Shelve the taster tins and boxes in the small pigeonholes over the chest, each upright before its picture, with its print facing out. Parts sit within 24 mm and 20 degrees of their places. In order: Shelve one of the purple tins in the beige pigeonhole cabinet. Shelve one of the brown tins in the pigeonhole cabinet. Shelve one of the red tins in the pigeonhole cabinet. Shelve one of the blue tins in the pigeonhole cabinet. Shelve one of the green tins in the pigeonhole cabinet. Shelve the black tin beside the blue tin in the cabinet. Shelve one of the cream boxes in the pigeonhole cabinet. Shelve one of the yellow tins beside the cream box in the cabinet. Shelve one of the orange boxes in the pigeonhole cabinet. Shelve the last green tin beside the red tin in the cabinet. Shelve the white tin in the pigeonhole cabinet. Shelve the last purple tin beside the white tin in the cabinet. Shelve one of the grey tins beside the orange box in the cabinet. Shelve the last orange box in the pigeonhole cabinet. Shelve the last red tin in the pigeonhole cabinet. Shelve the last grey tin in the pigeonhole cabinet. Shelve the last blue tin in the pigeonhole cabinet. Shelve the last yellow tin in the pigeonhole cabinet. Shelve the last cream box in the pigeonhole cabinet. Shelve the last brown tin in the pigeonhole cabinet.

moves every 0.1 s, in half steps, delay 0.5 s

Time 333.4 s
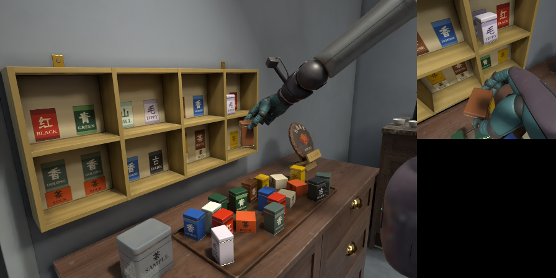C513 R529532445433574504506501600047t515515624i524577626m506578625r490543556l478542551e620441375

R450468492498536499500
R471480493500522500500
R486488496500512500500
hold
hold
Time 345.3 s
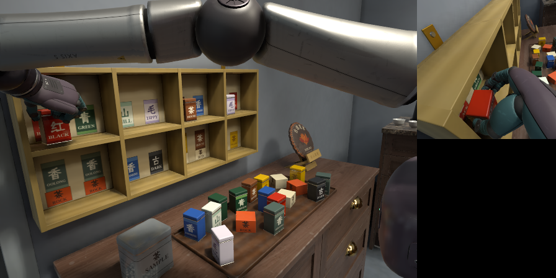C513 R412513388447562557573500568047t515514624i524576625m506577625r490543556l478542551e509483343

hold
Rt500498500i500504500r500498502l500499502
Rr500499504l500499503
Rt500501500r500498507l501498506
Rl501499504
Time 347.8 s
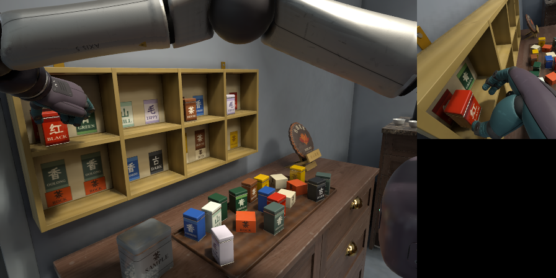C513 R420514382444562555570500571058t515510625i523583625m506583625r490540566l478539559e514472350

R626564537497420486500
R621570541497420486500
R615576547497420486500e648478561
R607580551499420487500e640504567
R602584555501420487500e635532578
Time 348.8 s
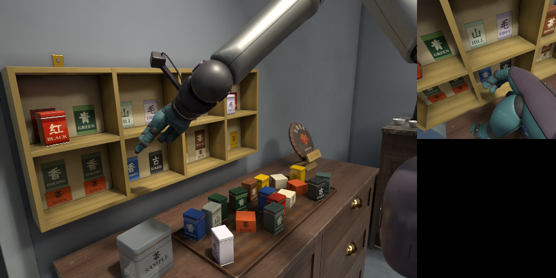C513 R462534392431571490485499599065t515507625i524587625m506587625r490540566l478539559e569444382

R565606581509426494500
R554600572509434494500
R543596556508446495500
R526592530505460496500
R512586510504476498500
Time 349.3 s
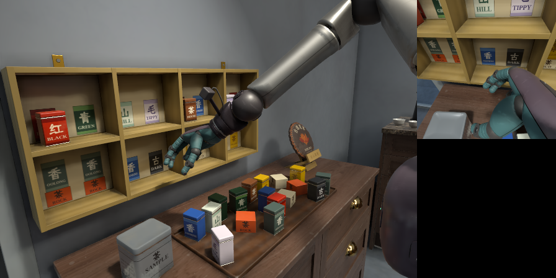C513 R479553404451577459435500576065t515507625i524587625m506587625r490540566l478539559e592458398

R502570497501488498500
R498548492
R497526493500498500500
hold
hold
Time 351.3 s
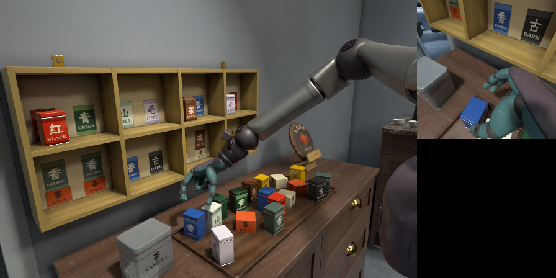C513 R488581415475581446409500542065t515507625i524587625m506587625r490540566l478539559e595489411

R498538489t500511500i500488500m500488500
R500530493t500511500i500488500m500488500
R500518496t500510500i500495500m500495500
Rt500499500
Rt500504499i500497499m500498499r500500499l501500499
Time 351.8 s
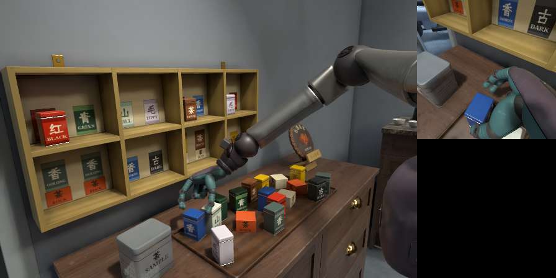C513 R487587412475581446409500542068t515505625i524589625m506588625r490540566l478539559e594492411

Rt500510498i499493499m500494498r500500497l501501497
Rt501515498i499492499m500492498
Rr500500497
Rt501516498i499491499m500492499r500500497l501500498
R501494498l500500498
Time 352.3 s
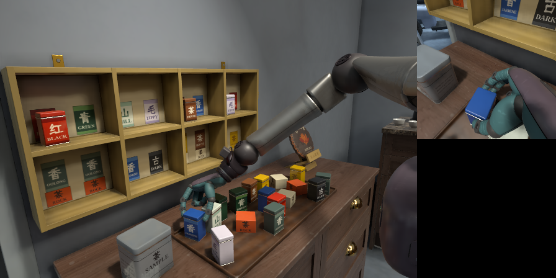C513 R487592411475581446409500542051t515513625i524579625m506578626r490540566l478539559e593497412

R501484498r500500497l500500498
R498464499500504500500r500500497l500500498
R492440502500508500500
R480420506500518500500r500501497l500501498
R466408512500532500500
R454404513500548500500
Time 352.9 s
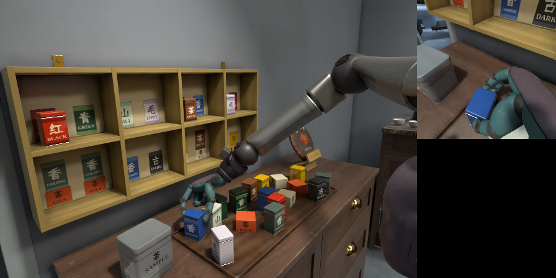C513 R487592411475581447409500542048t515514624i523577625m507576625r490540562l479540555e593497412

R449404513500562500500r500501499l500501499
R449412510500570500500
R455422507502574501500
R461434501502576501500r500501499
R469444497502578501500e410408433
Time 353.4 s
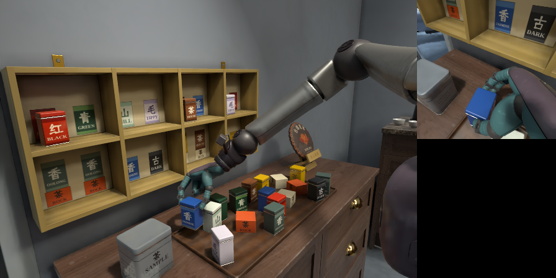C513 R484581412471581449413500549047t515514624i523577625m507576625r490540558l478541552e593487410

R474454493500578500500e405420430
R478462491500578500500e403436429
R480468490501578498500e402454433
R482474487501578498500
R485480486501576498500
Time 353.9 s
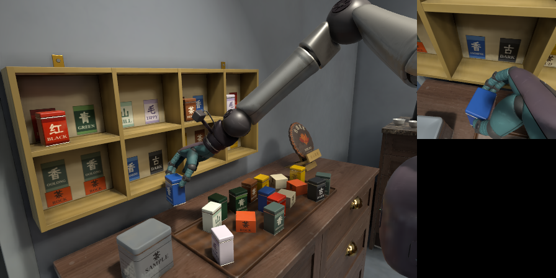C513 R474564415451581466444500583047t515514624i523577625m507576625r490541557l478542551e582466402

R487486483500576500500
R487488483500574500500
R487490483498572499500
R491492485499562497500
R494494487499548497500
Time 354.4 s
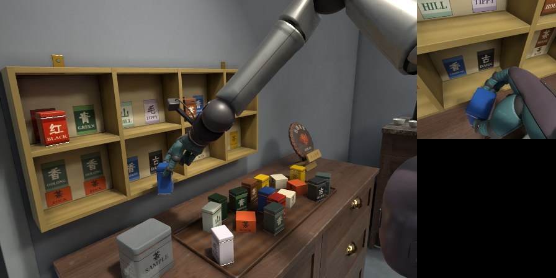C513 R468557415441580496493500600047t515514624i523577625m507576625r490542556l478542551e564453389

R496494491500530500500
R499496494500516500500
R501498498
hold
hold
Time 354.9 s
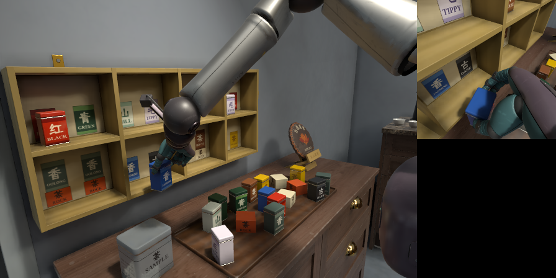C513 R466554413446581525542500591047t515514624i523577625m507576625r490542556l478542551e548455382

hold
hold
hold
hold
R504498500
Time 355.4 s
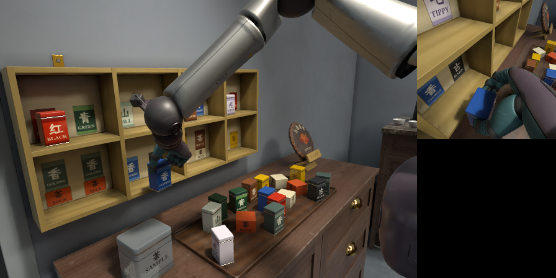C513 R465554412451581532554500584047t515514624i523577625m507576625r490542556l478542551e544457380

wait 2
R496500507
R485500512
R466504524
R448504533
R437508540500502500500
R434506544
R441506541
R453506534
R469506523
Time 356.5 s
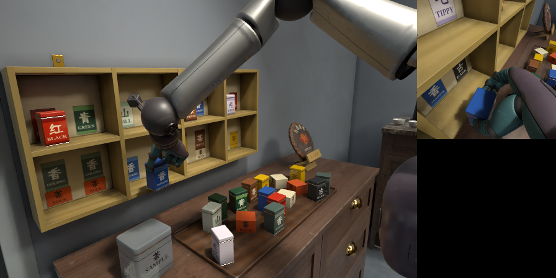C513 R462554414451581532554500584047t515514624i523577625m507576625r490542556l478542551e543458380

R484508511t501512499i500494500m499494499r500501500
R495508504t500504500i500498500m500498500
R502508501t500499500i500501500m500501500r500499500
Rt500497500i500503500m500503500r500499500
Rt500496500i500505500m500505500
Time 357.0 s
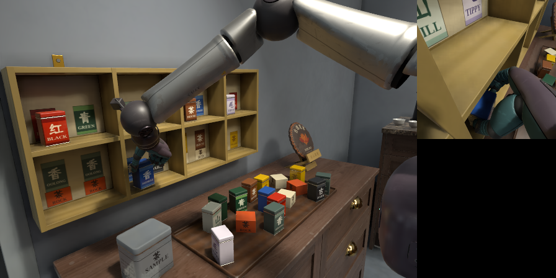C513 R450556422451581532555500584047t515514624i523577625m507576625r490542556l478542551e536467381

hold
Rt500499500i500502500m500504500r500499502l500499501
Rr500498503l500498504
Rr500499506l500499503
R508498495l501499505
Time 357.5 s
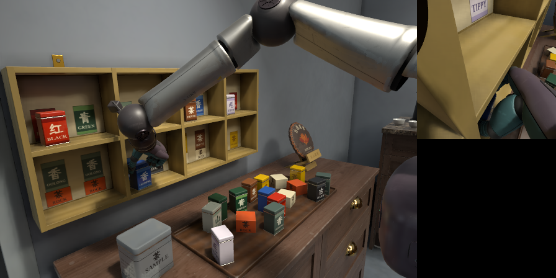C513 R448558423451581532554500584052t515512624i524579625m506578626r490542556l478542551e534470381

R517498492r500500503l501499504
R536494480i500501500r500500502l501499504
R560488465r500500502
R587482456499502502500r500500502
R614478454501504503500r500500502l500500501e560432503
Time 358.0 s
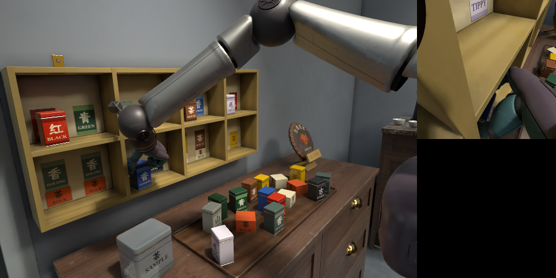C513 R448558423451581532554500584058t514510624i524582625m506583626r490540561l478540555e534470381

R642478467501510503500t501495500i500505500m500506500
R663482482502514504500
R678490499502518504500t500496500
R684502512504520505500
R683516529504522505500
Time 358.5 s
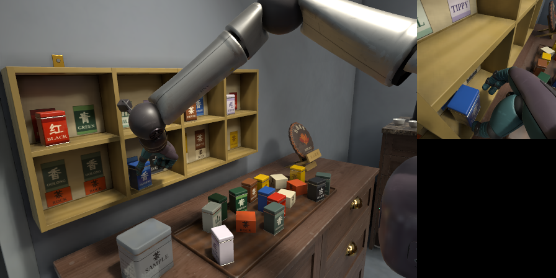C513 R457556418451581532555500584058t514510624i524583625m506583626r490540564l479539559e538464381

R680532545504524505500
R667548561504524505500e558504532
R652564575505524503500e548526547
R628572579505522503500
R600572578505518503500
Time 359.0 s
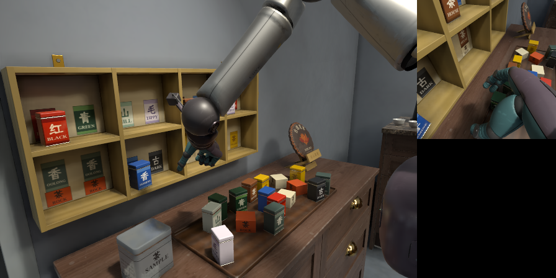C513 R489554416452578539563500578068t515506624i524588625m506589626r490540565l479539560e554450381

R569574567503514502500
R538580555503510502500
R516576541
R503564528
R499542516
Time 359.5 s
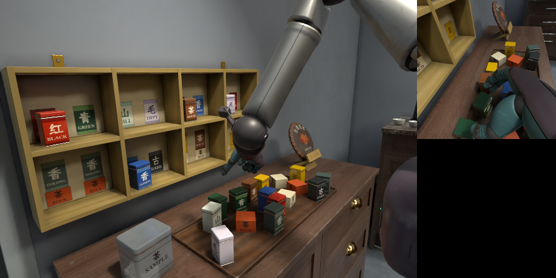C513 R520565429456576548574500567068t515505624i524588625m506589626r490540565l479539560e565450387

hold
R500508500
hold
hold
hold
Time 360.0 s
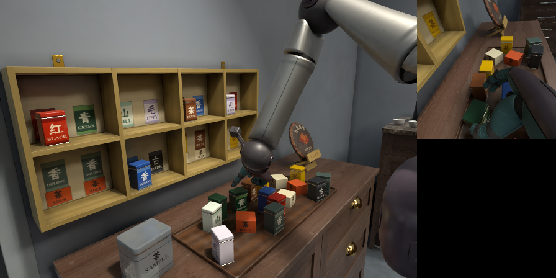C513 R526579439458574552578500563068t515505624i524588625m506589626r490540565l479539560e565463396

hold
hold
hold
R498498499
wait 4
R499504502
R496512507500498500500
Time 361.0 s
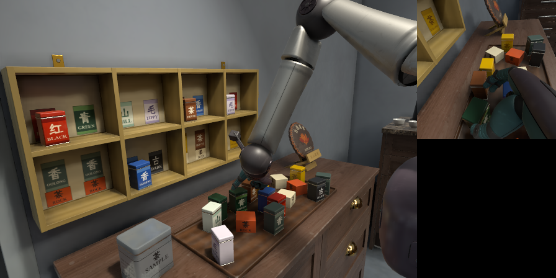C513 R526581440458574552578500563068t515505624i524588625m506589626r490540565l479539560e563466397

R493526512500496500500
R489536517500494500500
R490542515
R493544512500496500500t500507500i500494500m500494500
R495538508t500513500i500488500m500488500
R497530505i500488500m500488500
R499520502t500502500i500499500m500499500
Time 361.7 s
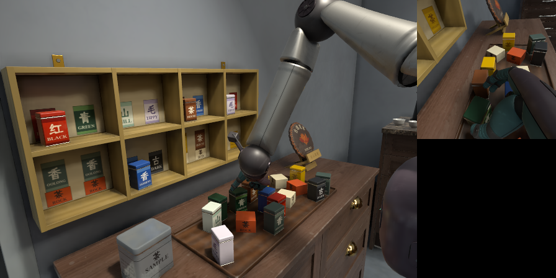C513 R525582440458574552577500563068t515505624i524588625m506589626r490540565l479539560e563467398

Rt500505499i500499499m500500499r500500499l500500499
Rt500512498i499496499m500498498r500500497l501500497
Rt501514498i499493499m500494498
Rr500500497
Rt501514498i499489499m500492499r500500497l501500497
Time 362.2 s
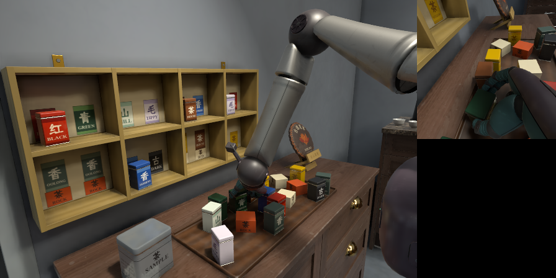C513 R523591443456574551576500565050t515514625i524580626m506579626r490540565l479539560e560474400

R503492499
R501482498r500500497
R501460498t501515498i499491499r499500497l500500498e516468494
R501432498
R502402504
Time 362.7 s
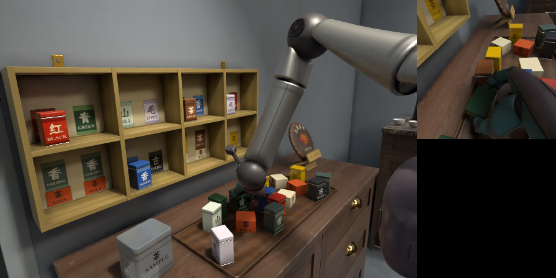C513 R523592443456574551576500565048t515517624i524580625m506579625r491540562l479539557e560476401

R503380507r500501499l500501499
R503376521500496500500
R506390539499494502500
R513406570500490500500r500501499l500501499
R522416604500486500500
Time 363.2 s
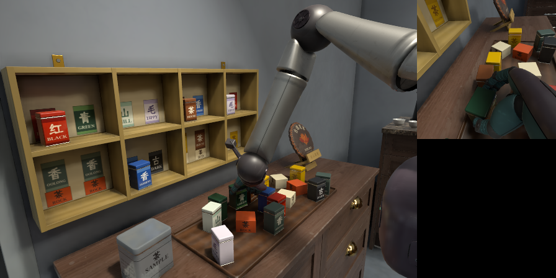C513 R523586443456574551576500565048t515516624i523579625m506578625r490540558l479539553e562472400

R536424630500482500500
R551434644502478501500r500502499l500501499e574482499
R563450637502478501500e572496510
R567468618502478501500
R561486591500482500500
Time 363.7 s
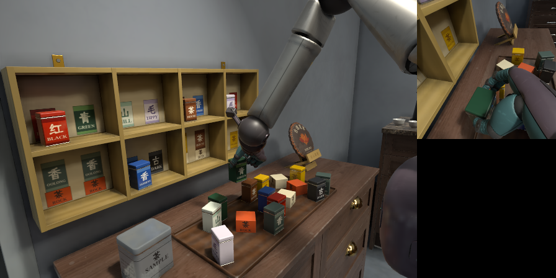C513 R524564450455575549573500568048t515516624i523579625m506578625r490541557l478541552e570454392

R547496561500488500500
R531500536500492500500
hold
hold
hold
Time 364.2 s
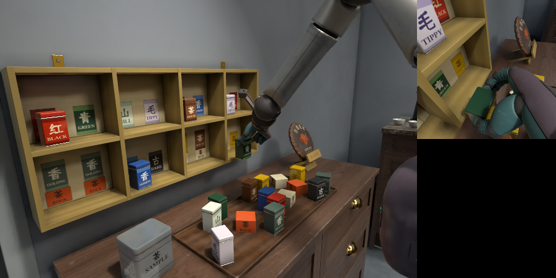C513 R533554476448574542563500578048t515516624i523579625m506578625r490543556l478542551e583450391

hold
hold
hold
hold
R499498497
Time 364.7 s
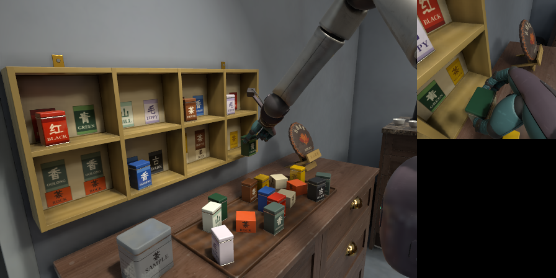C513 R538554483446574539559500581048t515516624i523579625m506578625r490543556l478542551e588452393

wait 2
R492498505
R480500513
R458504528
R441506541500502500500
R428506549
R426508553e443546523
R434506548
R447506540
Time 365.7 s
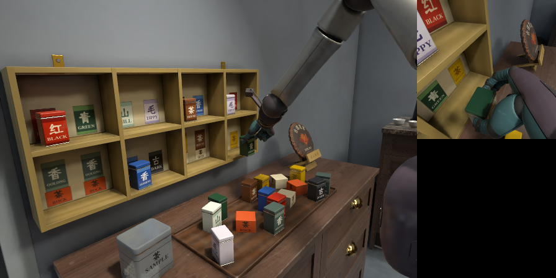C513 R536554484446575539559500581048t515516624i523579625m506578625r490543556l478542551e587452394

R464506527
R480508513t501512499i500493500m500495499
R492508505t500504500i500498500m500498500
R498508499t500499500i500501500m500501500
Rt500497500i500503500m500503500
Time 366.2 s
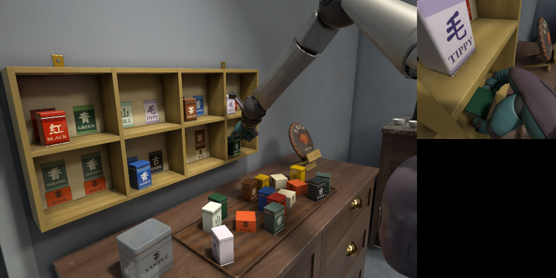C513 R523556494447575540560500580048t515516624i523579625m506578625r490543556l478542551e576459397

R499502497t500496500i500504500m500504500
hold
Ri500501500r500499502l500499502
R501498498r500499504l500499503
Rr500497505l501498506
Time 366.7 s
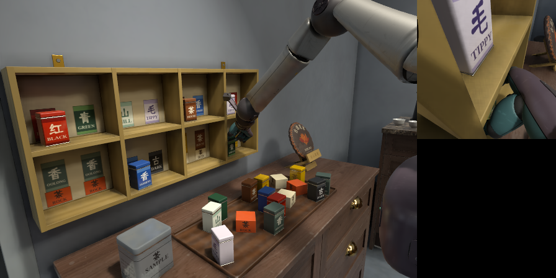C513 R519558497447575540560500580049t515515624i524580625m506579625r490543556l478542551e573464399

Rr500499506
Rl500500503
R503498499r500500504l500500502
Rl500500502
Rl501499502
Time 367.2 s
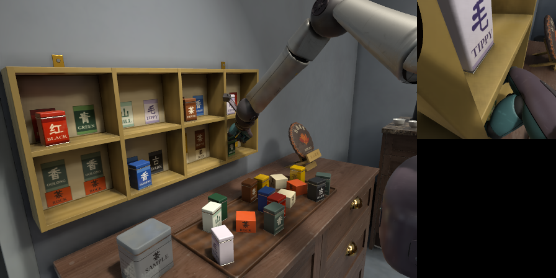C513 R519558496447575540560500580057t515511624i524583625m507582625r490542559l478541553e573464399

Rr500500501
hold
hold
R511498490
R521496482
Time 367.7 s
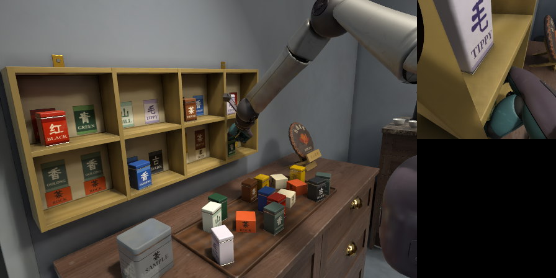C513 R519558497447575540560500580057t515511624i524583625m507582625r491540565l479539559e573464400

R543492466
R561488453502502501500
R578492445502504501500
R586496443502508504500t500499500i500501500m500501500
R596508445502514504500
R608520445504522505500
R626530440507526507500e574496499
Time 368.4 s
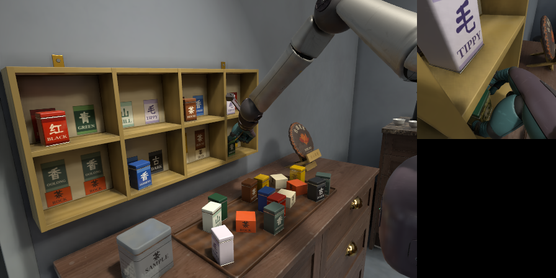C513 R522558495447574540560500580057t515511624i524583625m507582625r491540566l479539559e575462399

R641536431509528508500e584502501
R652538424509526508500
R657538417509524508500
R657536413509522508500
R656536412509520508500
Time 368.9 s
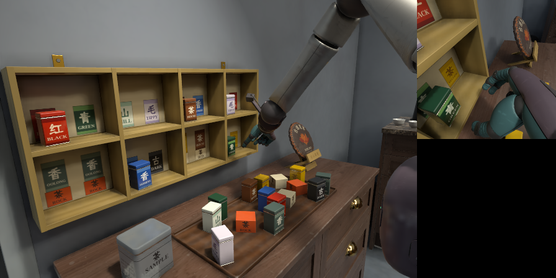C513 R541559484449573546567500574058t515510624i524584625m507583625r491540566l479539559e585455396

R650532413507516507500e601516486
R639530415506514506500
R620526427506510506500
R595528440505508503500
R564540462
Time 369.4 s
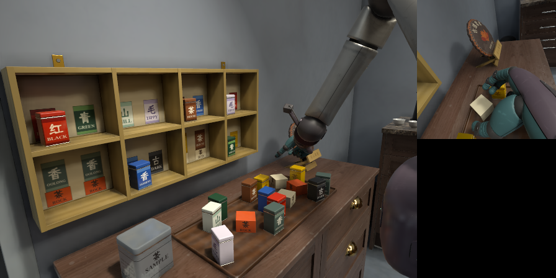C513 R572566469454567559579500562058t515510624i524584625m507583625r491540566l479539559e602455395

R538554481503502502500
R517556496
R505546503
R500528504
hold
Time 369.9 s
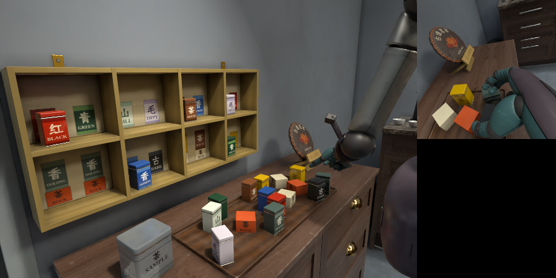C513 R596572455457562565583500555058t515510624i524584625m507583625r491540566l479539559e620459392

hold
R499500497
hold
hold
hold
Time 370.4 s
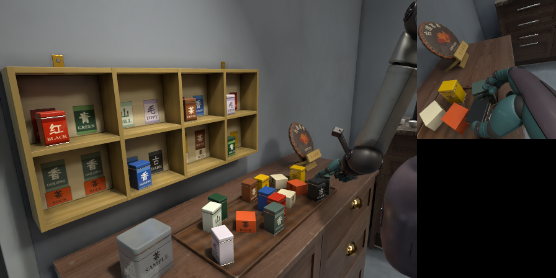C513 R599581454457561566584500555058t515510624i524584625m507583625r491540566l479539559e625468396

hold
hold
R498498499
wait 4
R497506501500502500500
R494512506
R491526511
R489536514
R489544514
R491544511t500505500i500495500m500495500
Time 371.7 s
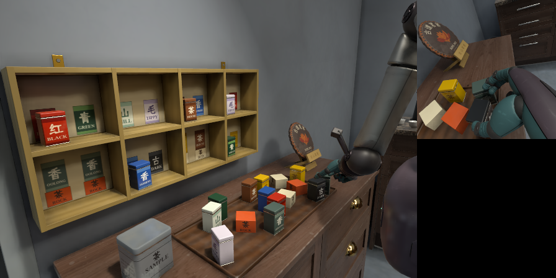C513 R599581455457561566584500555058t515510624i524584625m507583625r491540566l479539559e625469397

R495538508
R498530503i500495500m500495500
R497518501t500504500i500495500m500495500
Rt500499500i500498500m499500500
Rt501506500i500498500m500498500
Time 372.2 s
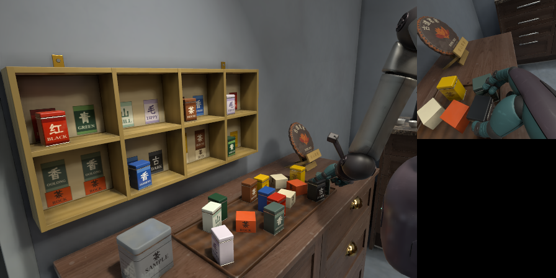C513 R598586457457561566584501554058t515510624i524584625m507583625r491540566l479539559e623474400

Rt501513499i499496500m500496499r499500497l500500498
Rt501517497i499493499m500493498
Rl501500497
R501494498t500516497i499490499m500490498r500500497l501501497
R501484498
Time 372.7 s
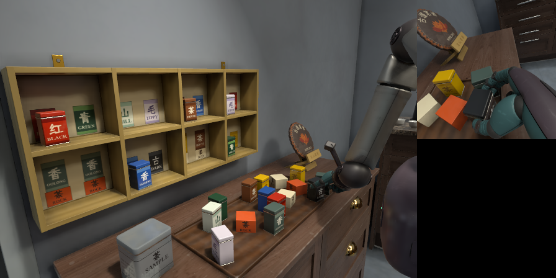C513 R597592458457561566584500554050t515513625i524578625m506578625r491540566l479539559e623480402

R499464497r500500497l500500498
R499438497r500501497l500500498e501442477
R493418496e496426469
R482412491m499492498r500501497l500501498e486418465
R460416484e473424471
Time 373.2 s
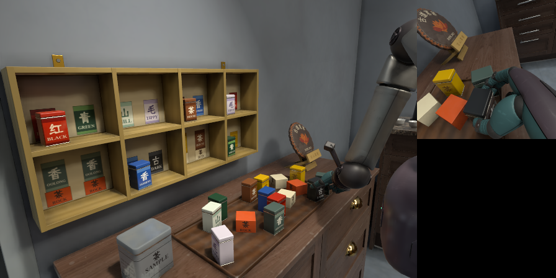C513 R597592458457561566584500554047t515516624i524578625m506578625r490540563l479539557e623480402

R436426478e458438480
R408434470r500501499l500501499e443446490
R382436463e426452493
R362436455e413454495
R350434452r500501499l500501499e407458493
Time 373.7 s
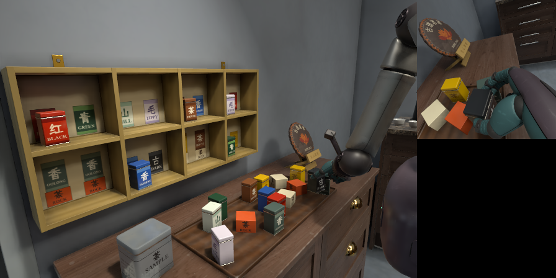C513 R596581458457561566584500554047t514515624i524577626m507577625r490541558l479540553e622470398

R345438449e403464493
R341442449500498500500e403472493
R339448448e402482494
R337454447e401492496
R337460447500498500500e400502498
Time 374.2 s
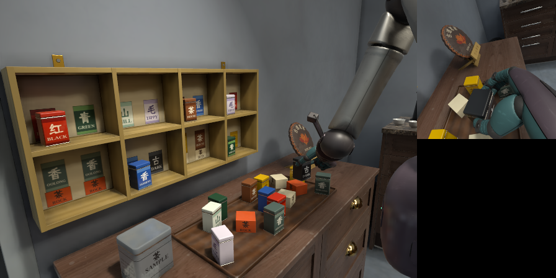C513 R578568453457561566584500554047t514515624i523577626m506577625r490542557l478541552e611458395

R336466446e396512500
R336474446e393522501
R333480446500498500500e388532500
R333488446e385544498
R333492446
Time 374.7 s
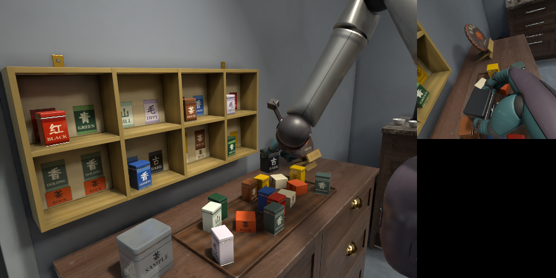C513 R547557443457562566584500554047t514515624i523577626m506577625r490543556l478542551e592453394

R336500446500498500500
R342504447
R356508451
R376510460502498501500
R406510469
